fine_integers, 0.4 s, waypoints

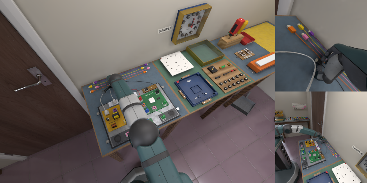R -99 774 -18, 5 2 -100, -25 97 1, 9, tips 18 30 106, 18 63 107, 6 44 74. Base. Head 77 58. Camera -45 240 743, 11 51 -85, 98 -22 0
-9917,77373,-1773,-3903,30682,261,885,1754,2963,10592,1788,6333,10723,607,4364,7411,0,0,0,13499,10187

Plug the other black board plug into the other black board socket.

-10043,77270,-1999,-3860,30657,172,327,1754,3363,10692,1778,5969,10830,600,4367,7425,9,0,5,13475,10188
